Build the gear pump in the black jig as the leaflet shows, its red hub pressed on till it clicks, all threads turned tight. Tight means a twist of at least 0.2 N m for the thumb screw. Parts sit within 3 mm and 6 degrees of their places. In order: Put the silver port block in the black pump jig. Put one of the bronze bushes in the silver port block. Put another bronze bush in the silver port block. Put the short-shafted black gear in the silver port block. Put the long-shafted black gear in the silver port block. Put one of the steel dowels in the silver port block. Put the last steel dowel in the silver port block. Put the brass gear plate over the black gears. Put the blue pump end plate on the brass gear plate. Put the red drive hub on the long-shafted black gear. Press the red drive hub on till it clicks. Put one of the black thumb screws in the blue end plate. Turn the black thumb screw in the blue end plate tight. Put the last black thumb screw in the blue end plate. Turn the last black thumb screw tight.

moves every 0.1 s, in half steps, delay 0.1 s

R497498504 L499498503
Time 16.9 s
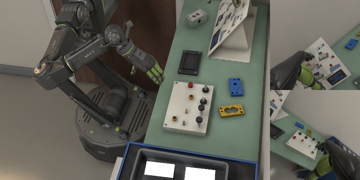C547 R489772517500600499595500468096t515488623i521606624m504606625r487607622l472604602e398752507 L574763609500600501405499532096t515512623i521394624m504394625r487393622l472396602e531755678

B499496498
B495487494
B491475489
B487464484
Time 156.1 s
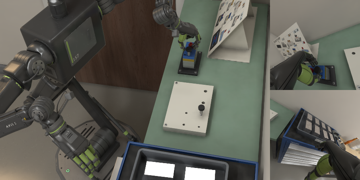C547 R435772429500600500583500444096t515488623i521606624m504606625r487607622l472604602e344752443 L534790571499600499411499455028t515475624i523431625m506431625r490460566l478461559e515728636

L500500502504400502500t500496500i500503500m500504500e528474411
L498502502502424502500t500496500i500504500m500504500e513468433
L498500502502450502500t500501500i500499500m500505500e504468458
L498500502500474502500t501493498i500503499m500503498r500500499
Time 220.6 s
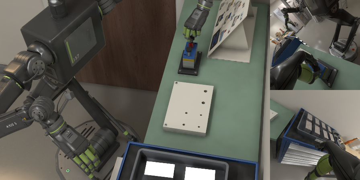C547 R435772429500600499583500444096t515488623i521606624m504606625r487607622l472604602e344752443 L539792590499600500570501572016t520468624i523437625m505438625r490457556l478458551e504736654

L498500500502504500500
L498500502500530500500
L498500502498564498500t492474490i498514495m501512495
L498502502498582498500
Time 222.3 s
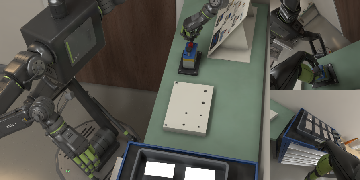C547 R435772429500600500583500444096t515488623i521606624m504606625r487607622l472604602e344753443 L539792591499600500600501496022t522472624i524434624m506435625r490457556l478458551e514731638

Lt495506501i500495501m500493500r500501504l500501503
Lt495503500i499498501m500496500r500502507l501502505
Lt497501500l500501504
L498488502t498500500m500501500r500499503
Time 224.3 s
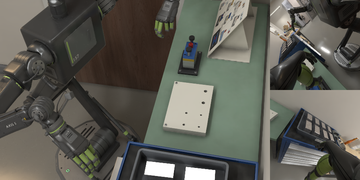C547 R435772429500600500583500444096t515488623i521606624m504606625r487607622l472604602e344752443 L509774584500600500554500584050t515486624i524421626m506421625r490460566l479461560e492743666

hold
hold
hold
hold
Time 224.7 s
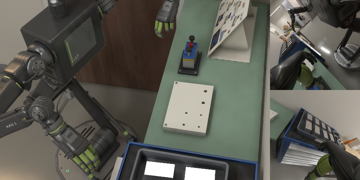C547 R435772429500600500583500444096t515488623i521606624m504606625r487607622l472604602e344752443 L509774584500600500554500584050t515486624i524421626m506421625r490460566l479461560e492743666

hold
hold
hold
hold
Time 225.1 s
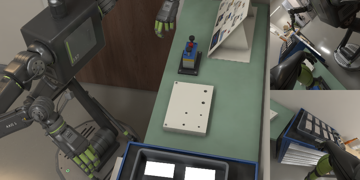C547 R435772429500600500583500444096t515488623i521606624m504606625r487607622l472604602e344752443 L509774584500600500554500584050t515486624i524421626m506421625r490460566l479461560e492743666

done
